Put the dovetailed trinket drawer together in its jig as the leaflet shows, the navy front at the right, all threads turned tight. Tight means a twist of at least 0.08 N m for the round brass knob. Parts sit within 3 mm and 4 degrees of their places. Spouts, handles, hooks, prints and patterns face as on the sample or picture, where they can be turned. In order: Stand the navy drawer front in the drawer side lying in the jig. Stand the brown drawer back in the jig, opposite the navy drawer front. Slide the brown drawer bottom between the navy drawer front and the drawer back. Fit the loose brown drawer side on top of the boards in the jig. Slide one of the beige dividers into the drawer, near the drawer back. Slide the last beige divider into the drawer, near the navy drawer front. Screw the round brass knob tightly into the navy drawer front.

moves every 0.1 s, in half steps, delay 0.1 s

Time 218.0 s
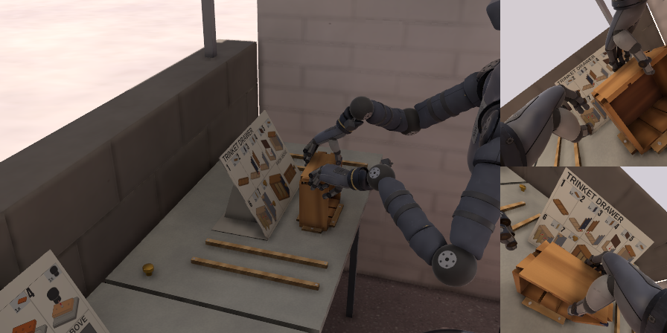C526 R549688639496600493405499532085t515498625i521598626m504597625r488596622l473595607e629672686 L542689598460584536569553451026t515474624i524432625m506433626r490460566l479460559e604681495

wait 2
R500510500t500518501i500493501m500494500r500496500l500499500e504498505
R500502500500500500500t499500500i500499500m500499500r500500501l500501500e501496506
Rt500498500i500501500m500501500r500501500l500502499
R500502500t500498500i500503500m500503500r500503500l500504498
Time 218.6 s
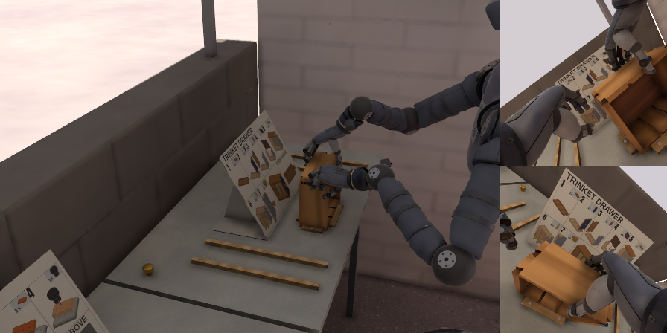C526 R549688639496600493405499532088t515495624i521599626m504597625r488597622l473594607e628671686 L542689598460585535569553451026t515474624i524432625m506433626r490460566l479460559e604681495

R501494498t500498500i500504499m500504500r500504500l500504498
R501484498t500498500m500504500r500504500l499504498
R500470500r500503500l499505498
R500462500t500498500m500503500r500504500l499508496
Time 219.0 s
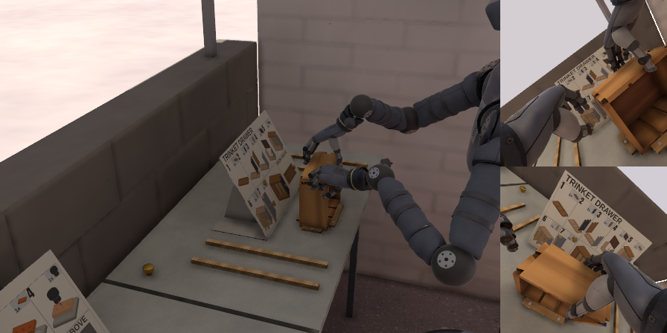C526 R549686639496600493405499532095t515492624i521603625m504602625r488601622l473596607e628671686 L542689598460585535569553451026t515474624i524432625m506433626r490460566l479460559e604681495

R500474500
Rt500498500l499504498
Ri500501500
R500500500
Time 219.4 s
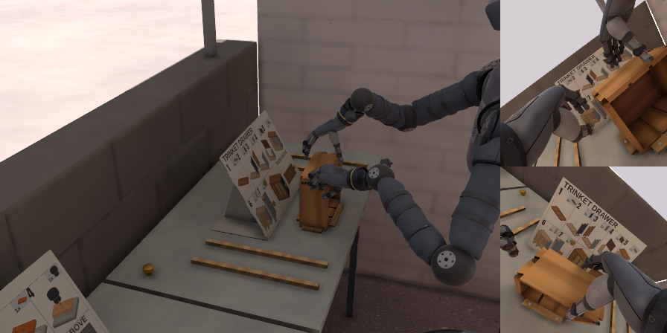C526 R549681639496600493405499532096t515490623i521604625m504604625r488605622l472602603e626668686 L542689598460585535569553451026t515474624i524432625m506433626r490460566l479460559e604681495

Rt500506501i500494501m500496500r500496500l500497502
R500500503t500514501i500487501m500488500r500489500l500491504
R500500507501502498500i500487500r500489500
R498500509502502497500i500490499m500488500r500489500l500493503
